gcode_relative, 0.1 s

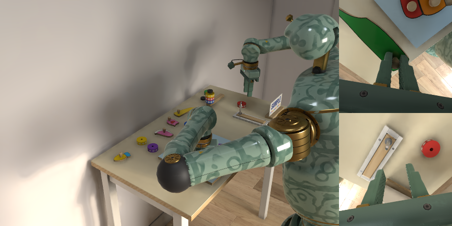R 502 -322 124, 0 -1 -100, 74 -67 1, 36. L 394 231 70, 0 1 -100, -84 -54 -1, 13. Base. Camera -117 1014 826, 55 -68 -49, -78 -62 -3

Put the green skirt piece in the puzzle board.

T2 G91 G1 X1.6 Y-22.8 Z2.3 A-0.3 B-0.1 C1.1 S9.1
